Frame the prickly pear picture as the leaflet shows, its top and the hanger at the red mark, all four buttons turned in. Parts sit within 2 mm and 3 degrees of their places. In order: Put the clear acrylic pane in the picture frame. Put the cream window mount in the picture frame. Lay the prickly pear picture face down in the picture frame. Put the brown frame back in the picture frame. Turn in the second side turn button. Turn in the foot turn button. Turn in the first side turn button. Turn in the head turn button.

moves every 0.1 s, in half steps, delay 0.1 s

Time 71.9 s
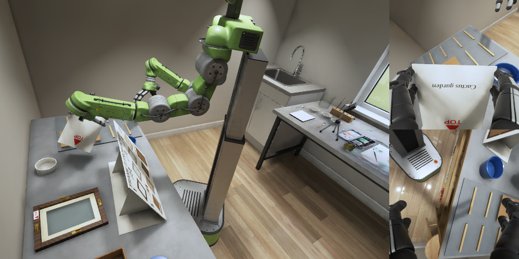C533 R449672563496593464437470428126t518408634i518592634m482592634r482407634e524638574 L391653477478569569595532498126t519580643i518420643m482420643r482580643e479616457

R527510540532458507500e516490495 L507550388461514509500t500471508r500457509
R527508540532458505500e518494496 L515548387461518507500
R523504538528460502500e516492495 L521544387463520507500
R521502534524466500500e514492497 L525540386463524505500
R518500528518472499500e512494497 L531534386464526501500
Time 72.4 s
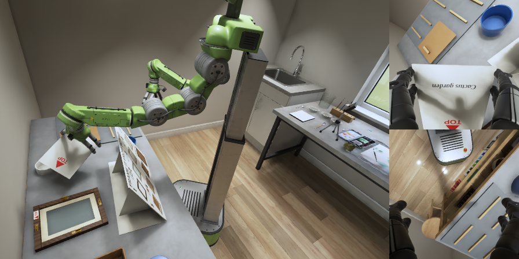C533 R455675574499599490470490405126t518408634i518592634m482592634r482407634e529636573 L393667447480586548590535474126t519580643i518420643m482420643r482580643e476616449

R514500521514478499500e508498499 L537530387466530499500e495498484
R507500513508488501500 L545528389468532497500
R503498506 L551526390468534493500
L555520392471538492500
L559516394473540490500
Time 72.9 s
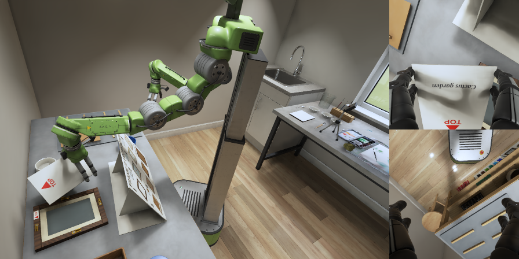C533 R458675579500600500486500401126t518408634i518592634m482592634r482407634e531635572 L403676417491596526579523442126t519580643i518420643m482420643r482580643e475616441

L558510404477536488500
L557506418481534488500
L547502436485528489500
L538500453489522491500
L522498474492512495500
